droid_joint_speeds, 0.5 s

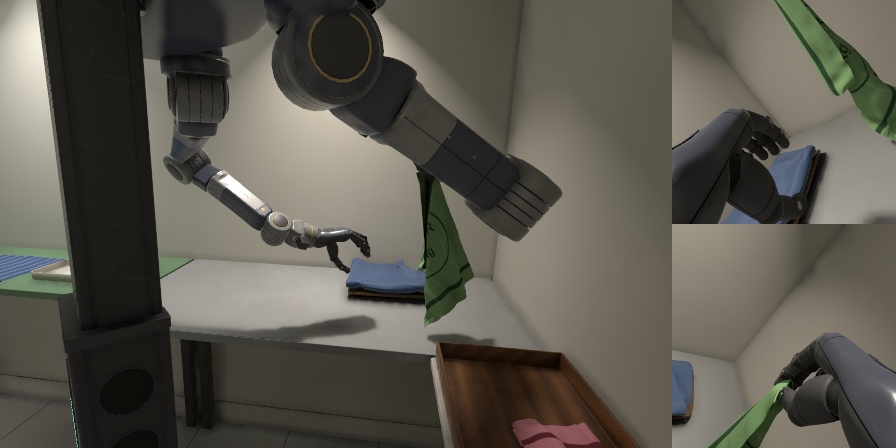R joints 19 60 -73 105 7 -77 58, 566 14 1186, 46 10 -88, 86 18 47, 0, tips 15 50 119, 18 58 126, 4 56 124, -12 52 122, -27 53 109. L joints 76 59 -139 98 -73 -34 129, 480 176 951, 57 -20 -80, -75 27 -60, 54, tips 15 -12 124, 21 -81 125, 4 -81 125, -13 -82 121, -28 -84 109. Torso joints 732. Base. Camera -168 -562 1259, 60 77 -21, 79 -61 2

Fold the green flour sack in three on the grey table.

[0.00, 0.00, 0.01, -0.04, 0.02, 0.04, -0.01, 1.00, -0.001, 0.002, 0.000, 0.000, 0.000, 0.000, 0.000, 0.000, 0.000, 0.000, 0.000, 0.000, 0.000, 0.000, 0.000, -0.03, -0.01, 0.03, -0.03, 0.02, 0.02, -0.01, 0.43, 0.000, 0.000, 0.000, 0.000, 0.000, 0.000, 0.000, 0.000, 0.000, 0.000, 0.000, 0.000, 0.000, 0.000, 0.000, 0.000, -0.177, -0.033, 0.521]
